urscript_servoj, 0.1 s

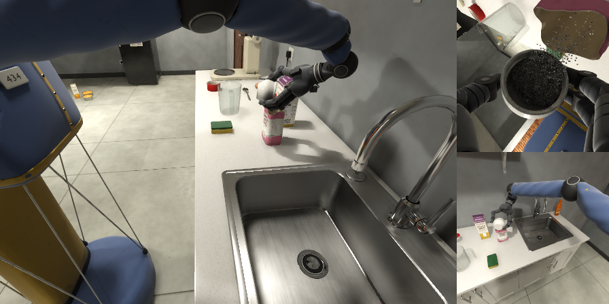R joints 103 6 -123 51 -53 90 -114, 867 117 1122, -63 60 -49, -26 -76 -59, 78, tips 0 -51 176, 15 48 178, -15 50 178. Torso joints 722. Camera 625 -671 1413, 10 81 -57, 99 -12 0
servoj([1.7919, 0.0969, -2.1537, 0.8898, -0.9213, 1.5696, -1.9858])
rq_move(125)
set_thumb([0.000, -0.051, 0.176])
set_index([0.015, 0.048, 0.178])
set_middle([-0.015, 0.050, 0.178])
set_torso([0.722])

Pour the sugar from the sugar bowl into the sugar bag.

servoj([1.7688, 0.0837, -2.1647, 0.8436, -0.9111, 1.6432, -1.9520])
rq_move(149)
set_thumb([0.000, -0.030, 0.173])
set_index([0.015, 0.030, 0.176])
set_middle([-0.015, 0.034, 0.177])
